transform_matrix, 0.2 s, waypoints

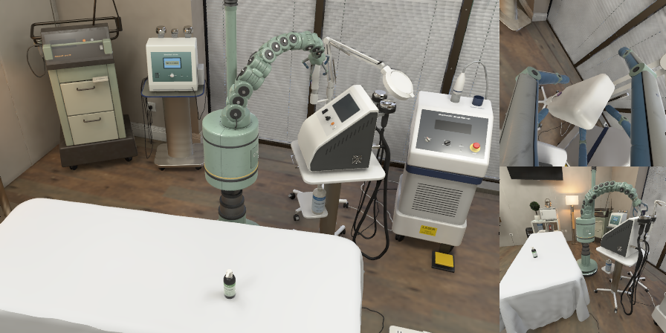R 312 649 1156, -8 69 -72, 99 12 0, 96, tips 0 -53 191, 107 -35 187, 33 45 191, -32 45 192, -79 -26 194. Camera 770 -2056 2302, -25 79 -56, 95 31 0
matrix: -0.092 0.992 -0.084 0.312 0.712 0.124 0.691 0.649 0.696 0.004 -0.718 1.156; gripper: 0.096; thumb: 0.000 -0.053 0.191; index: 0.107 -0.035 0.187; middle: 0.033 0.045 0.191; ring: -0.032 0.045 0.192; little: -0.079 -0.026 0.194

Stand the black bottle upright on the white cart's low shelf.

matrix: -0.092 0.992 -0.083 0.317 0.712 0.124 0.691 0.606 0.696 0.005 -0.718 1.202; gripper: 0.097; middle: 0.033 0.045 0.192; ring: -0.033 0.044 0.192; little: -0.069 -0.022 0.193
